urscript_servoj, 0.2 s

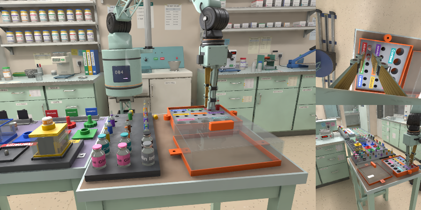R joints -30 58 91 -1 31 -58, 767 431 62, 0 0 -100, 100 -1 0, 27. Torso joints 264. Base. Camera 1572 137 306, -96 8 -29, 9 100 -3
servoj([-0.5314, 1.0069, 1.5950, -0.0107, 0.5392, -1.0199])
rq_move(216)
set_torso([0.264])
set_base([0.000, 0.000, 0.0000])

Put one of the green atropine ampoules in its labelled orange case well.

servoj([-0.5321, 0.9671, 1.5987, -0.0101, 0.5753, -1.0199])
